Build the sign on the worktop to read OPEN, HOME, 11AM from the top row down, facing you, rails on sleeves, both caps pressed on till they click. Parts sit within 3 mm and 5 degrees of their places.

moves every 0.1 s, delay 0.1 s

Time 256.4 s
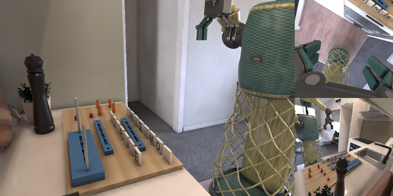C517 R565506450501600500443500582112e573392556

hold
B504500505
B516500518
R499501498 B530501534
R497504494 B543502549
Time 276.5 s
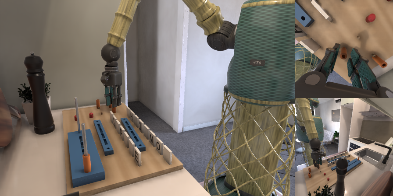C517 R462579484502600500420501560031e511414510

hold
R500501500
hold
hold
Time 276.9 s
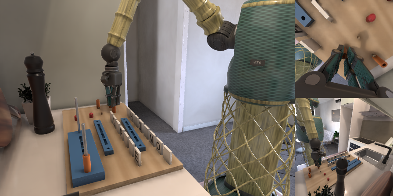C517 R462579484502600500420501560012e511414510

hold
R500499500
R500495500
R501486500
R501477499
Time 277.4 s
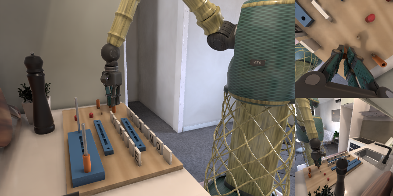C517 R462578484502600500420501560012e513413511

R500469495
R499465488
R496463476
R496464464
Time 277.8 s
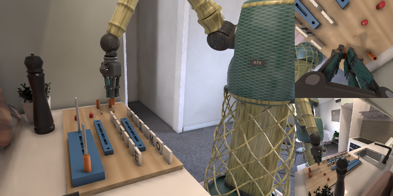C517 R461564480501600500420501560012e521405512

R498464454
R500464449e523491474
R500464448e521493473
R499465447e517496477
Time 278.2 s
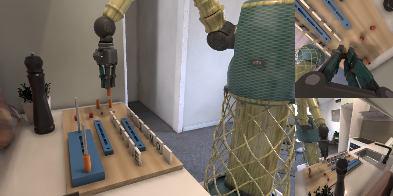C517 R460549461502600501420501560012e530401501

R494467448e512500479
R488471450e506506479
R481478451e497513478
R477487453e490519477
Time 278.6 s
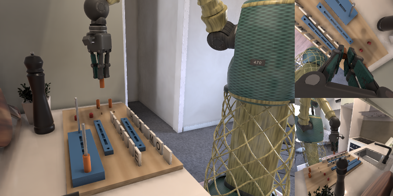C517 R456535439502600501420501560012e533403492

R473496457e485524476
R472501462e483527478
R477507471e485525482
R483511480e487521486
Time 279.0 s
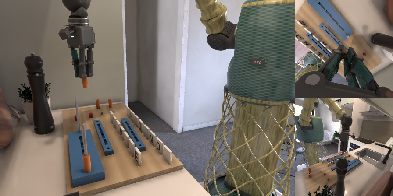C517 R444533421502600501420501560012e526414482

R490510489e491514492
R496507495e496507496
Re499502499
hold
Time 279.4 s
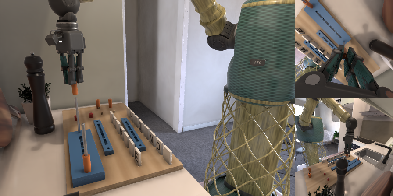C517 R441537417502600501420501560012e524419479

hold
R500501500
hold
hold
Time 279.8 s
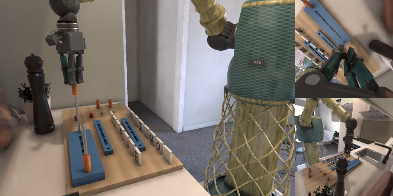C517 R441537417502600501420501560012e524419479

hold
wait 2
R500502500
R500504501500500501500
R501505501
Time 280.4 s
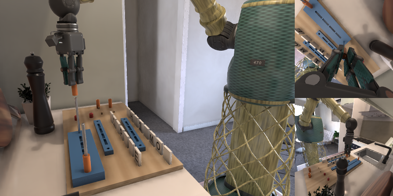C517 R440538417501600501420501560012e524419479

R501505500
R501505500
R501505500
R501506500
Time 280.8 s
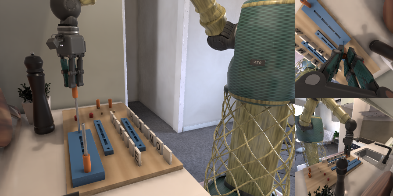C517 R441540417501600501420500560012e523419479

R501505500
R500504500
hold
hold
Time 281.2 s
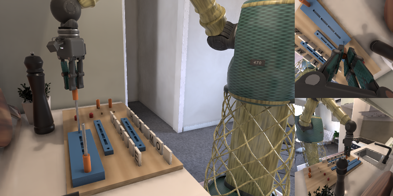C517 R440542417501600501420500560012e523420478

hold
R501502500
R501506499
R501514499
R500521500
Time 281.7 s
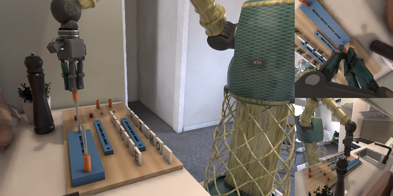C517 R441543417501600501420500560012e522421477

R500528500
R500532500
R500534500
R500533500
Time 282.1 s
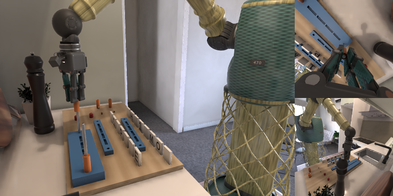C517 R441556417501600501420500560012e519428475

R501533500
R501531500
R501525500
R500519499
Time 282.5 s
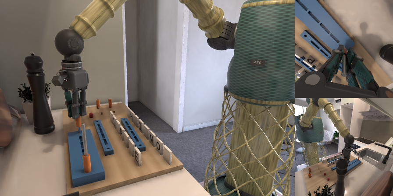C517 R441569417501600501420500560012e515435472

R501511499
R501505500500500500519
R501502500
hold
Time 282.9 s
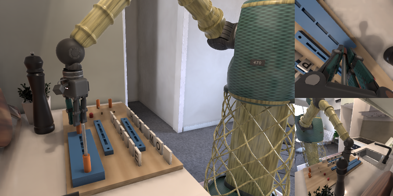C517 R441573417501600501420500560024e514437471

hold
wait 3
R500497500
R500492500
R500481500
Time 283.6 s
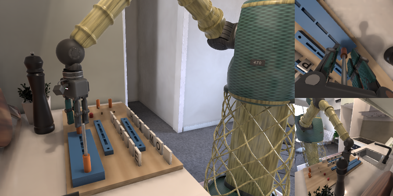C517 R441573417501600501420500560031e515436472

R501471500500500500492
R501462500
R502460501500499500500
R504461503500496500500
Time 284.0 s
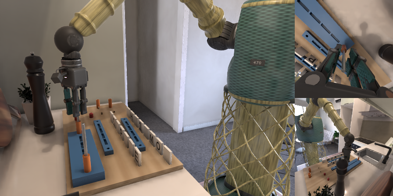C517 R441560417501600500420500560023e518427475

R508466507501492500500
R513476513501487500500
R518486517500482500500
R520496519500479500500
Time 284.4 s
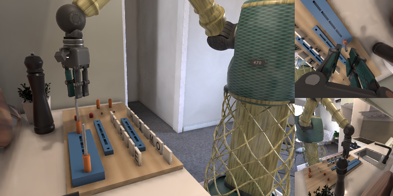C517 R445547421500600501412500547023e522417483

R521503520500478500500
R521514520501477499500
R521523520501477499500
R520532520500477500500
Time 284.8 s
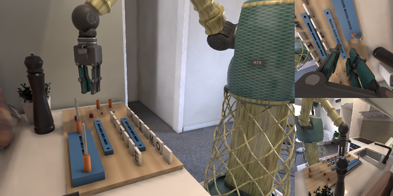C517 R454550429501600501401500515023e520413492

R521537520500478500500
R522540520500478499500
R521539519500478499500
R518535518500480500500
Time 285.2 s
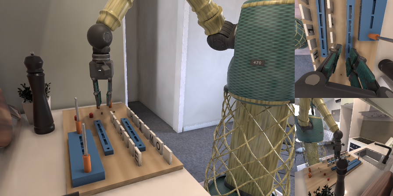C517 R463565438501600500402501482023e514417497

R515528515500484500500
R511519510500489500500
R506510505500494500500
R502503501
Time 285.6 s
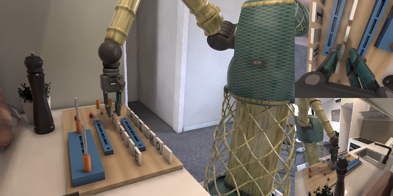C517 R468576443501600500408501461023e511419499

hold
hold
R501500500
hold
R501500500
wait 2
R502504499
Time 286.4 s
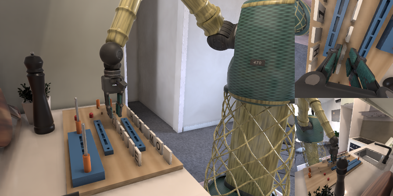C517 R469576444501600500408501461023e511419499

R502508499
R501512499
R500513500
R501511500
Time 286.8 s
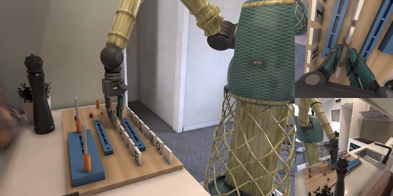C517 R469581443501600500408501461023e510422497

R501507500
hold
hold
R500500500500500500477
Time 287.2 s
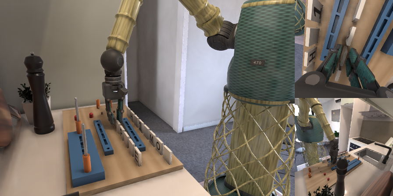C517 R470582443501600500408501461023e509423496

hold
hold
R501501500
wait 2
R501497500
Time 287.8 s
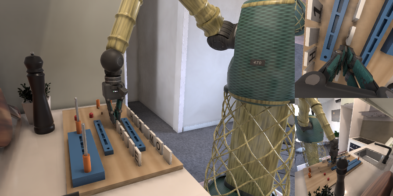C517 R469582443501600500408501461007e509423496

R501492500
R500480499
R500470498500503500500
R500464492500511500500
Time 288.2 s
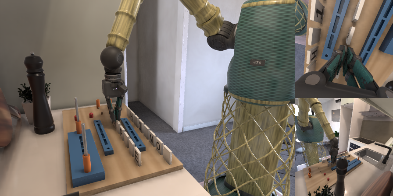C517 R469577443501600500408501461007e512418499

R499465484501521500500
R496475473501533500500
R494486465500544500500
R494496461500550500500
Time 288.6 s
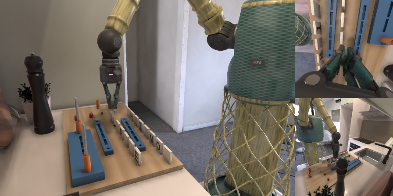C517 R468564435501600501400501499007e522414489

R494499460500551500500
R494500460500552500500
R494500460500552501500
R494500461500552501500
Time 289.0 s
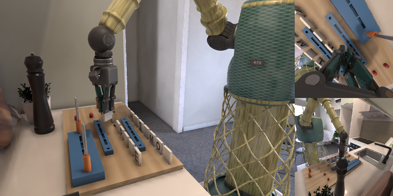C517 R465563418502600501427500569007e533420467

R494501461499552501500
R495500460499552501500
R495500460500552500500
R495500460500552500500
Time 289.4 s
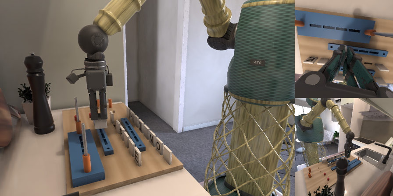C517 R462563401501600501496499600007e543432449

R495501460499552501500
R495502460499551501500e518536468
R495505461499550500500
R496513467500543500500
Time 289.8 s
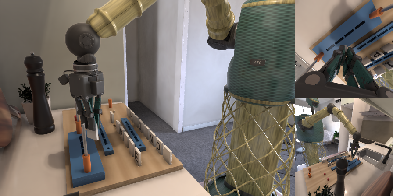C517 R460564384502600501567498575007e550448435

R497519475500534500500
R498518486499521501500
R499511494499509501500
R500504499
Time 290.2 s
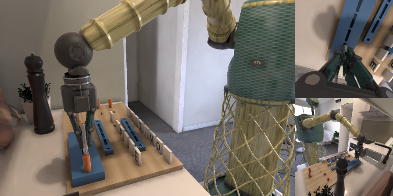C517 R458571375501600501592498540007e550458431

R501501500500501500500
hold
R500501500
hold
